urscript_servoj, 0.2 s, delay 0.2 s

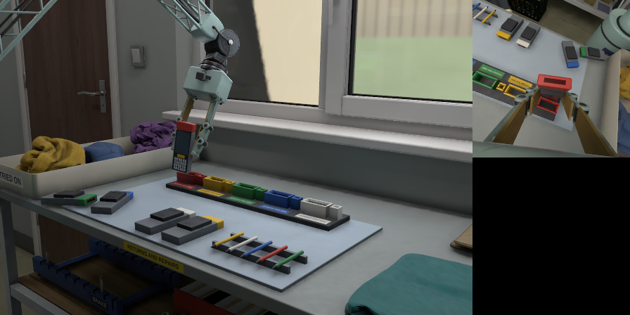R joints 24 38 95 -11 73 147, 615 -328 140, -47 0 -88, -23 97 12, 57. Torso joints 19. Base. Camera -414 -1410 439, 74 64 -22, 65 -76 0
servoj([0.4144, 0.6717, 1.6531, -0.2006, 1.2758, 2.5703])
rq_move(173)
set_torso([0.019])
set_base([0.000, 0.000, 0.0000])

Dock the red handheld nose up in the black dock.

servoj([0.3935, 0.6749, 1.6269, -0.1644, 1.2325, 2.8299])
rq_move(192)
set_base([0.000, 0.000, -0.0002])
